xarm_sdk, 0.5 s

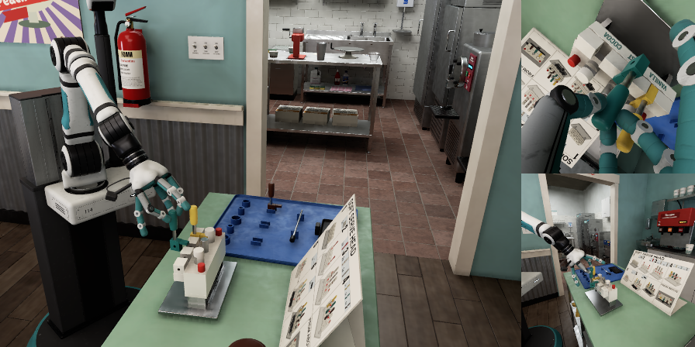R 637 -41 216, 59 17 -79, -28 96 0, 17, tips 0 -16 146, 89 -29 145, 10 13 146, -10 14 146, -89 -29 145. Camera 1489 -605 756, -64 66 -39, 72 70 1
arm.set_servo_cartesian([636.6, -41.1, 215.8, -179.7, 38.2, -163.4])
arm.set_gripper_position(91)
arm.move_thumb(0.0, -16.3, 146.0)
arm.move_index(89.1, -28.8, 144.9)
arm.move_middle(9.5, 13.0, 145.8)
arm.move_ring(-9.7, 13.9, 146.2)
arm.move_little(-89.2, -28.9, 145.4)

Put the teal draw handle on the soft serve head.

arm.set_servo_cartesian([643.1, -35.7, 213.2, -179.2, 37.6, -161.6])
arm.set_gripper_position(12)
arm.move_thumb(0.0, -6.8, 141.1)
arm.move_index(88.8, -28.7, 145.1)
arm.move_middle(7.5, 8.0, 142.8)
arm.move_ring(-5.7, 3.9, 141.2)
arm.move_little(-89.1, -28.8, 145.5)
